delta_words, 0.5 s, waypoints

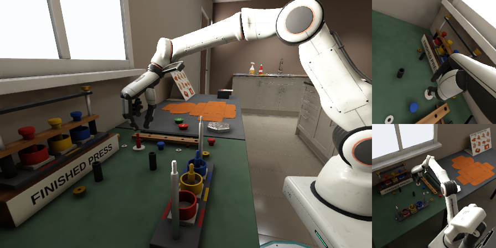R -165 221 630, 1 100 -3, -84 -1 -54, 6, tips 21 47 176, 22 87 178, 9 62 105, -14 58 93, -30 55 85. Base. Camera 337, 0 33 95, 100 0 0

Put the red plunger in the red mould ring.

R left 28 down 13 away 37 tipaway 2 cw 7 open 1t499500500i500500500m500500500r500500499l501500499
